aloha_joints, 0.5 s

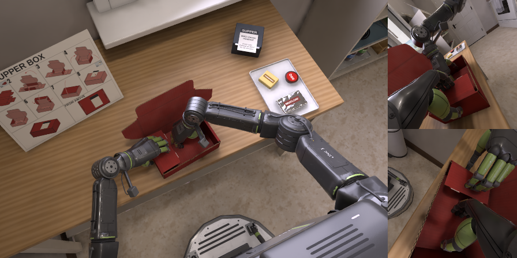R joints 60 6 -74 59 66 -73 -33, 506 0 813, -6 -38 -92, 13 91 -39, 73, tips 15 3 124, 21 91 125, 4 91 125, -12 91 122, -27 93 108. L joints 31 35 -33 83 93 -65 -66, 486 136 856, 7 -31 -95, -20 93 -31, 55, tips 15 -12 124, 21 -82 125, 4 -82 125, -13 -82 121, -27 -85 109. Torso joints 464. Base. Camera 148 166 1885, 34 -17 -92, -42 -91 1
[0.535, 0.611, -0.576, 1.444, 1.615, -1.136, -1.146, 0.58, 0.015, -0.012, 0.124, 0.021, -0.082, 0.125, 0.004, -0.082, 0.125, -0.013, -0.082, 0.121, -0.027, -0.085, 0.109, 1.053, 0.108, -1.290, 1.027, 1.159, -1.269, -0.581, 0.76, 0.015, 0.003, 0.124, 0.021, 0.091, 0.125, 0.004, 0.091, 0.125, -0.012, 0.091, 0.122, -0.027, 0.093, 0.108, 0.464, 0.000, 0.000, 0.000]

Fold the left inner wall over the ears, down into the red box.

[0.594, 0.602, -0.648, 1.446, 1.522, -1.175, -1.076, 0.47, 0.015, -0.017, 0.124, 0.021, -0.077, 0.125, 0.004, -0.077, 0.125, -0.013, -0.077, 0.121, -0.027, -0.081, 0.109, 1.046, 0.087, -1.312, 0.988, 1.142, -1.270, -0.579, 0.88, 0.015, 0.004, 0.124, 0.021, 0.114, 0.120, 0.004, 0.092, 0.125, -0.012, 0.092, 0.122, -0.027, 0.093, 0.108, 0.463, 0.000, 0.000, 0.000]
